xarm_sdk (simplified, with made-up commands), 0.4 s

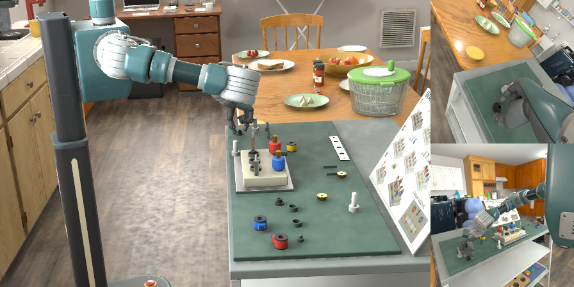R 482 30 833, 0 0 -100, 98 17 0, 16, tips 15 25 125, 15 68 125, 7 44 74, -10 40 66, -22 39 59. Base. Camera -216 -1800 1548, 29 88 -36, 94 -33 -5
arm.set_servo_cartesian([481.8, 29.5, 833.0, -179.9, -0.3, 100.0])
arm.set_gripper_position(139)
arm.move_thumb(14.6, 25.1, 124.6)
arm.move_index(15.1, 68.0, 125.1)
arm.move_middle(6.7, 43.5, 73.8)
arm.move_ring(-9.7, 40.1, 65.9)
arm.move_little(-21.5, 39.3, 59.4)
base.move(0.0, 0.0, 0.0)

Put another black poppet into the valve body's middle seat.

arm.set_servo_cartesian([481.6, 29.8, 832.3, -179.9, -0.3, 100.0])
arm.set_gripper_position(68)
arm.move_thumb(14.6, 31.4, 124.7)
arm.move_index(15.1, 63.5, 125.7)
arm.move_middle(6.6, 43.5, 73.8)
arm.move_ring(-9.7, 40.2, 65.9)
arm.move_little(-20.8, 38.9, 59.3)
